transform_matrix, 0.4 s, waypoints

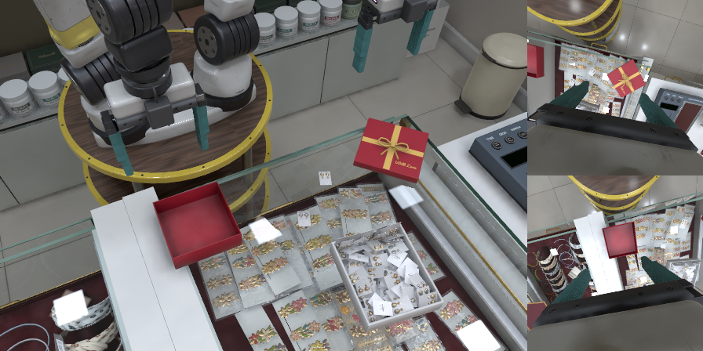R 501 -110 289, 0 0 -100, 0 100 0, 110. L 441 339 285, 0 0 -100, 0 100 0, 110. Camera 1000 -178 861, -55 26 -79, 42 91 0
right matrix: -1.000 0.000 -0.001 0.501 0.000 1.000 0.000 -0.110 0.001 0.000 -1.000 0.289; gripper: 0.110
left matrix: -1.000 0.000 -0.001 0.441 0.000 1.000 0.000 0.339 0.001 0.000 -1.000 0.285; gripper: 0.110

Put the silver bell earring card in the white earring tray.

right matrix: -1.000 0.000 -0.001 0.499 0.000 1.000 0.000 -0.120 0.001 0.000 -1.000 0.289
left matrix: -1.000 0.026 -0.002 0.447 0.026 1.000 -0.001 0.329 0.002 -0.001 -1.000 0.275; gripper: 0.070
